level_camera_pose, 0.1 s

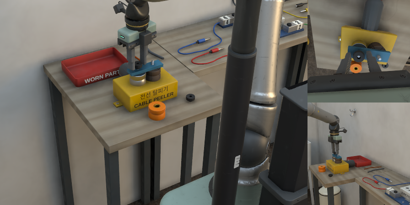R -41 783 1305, 0 100 0, 71 0 70, 36. Camera 911, 1 58 82, 100 -1 0
R490696576500600500571500570036

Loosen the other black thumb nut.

R490695576500600500571500570042
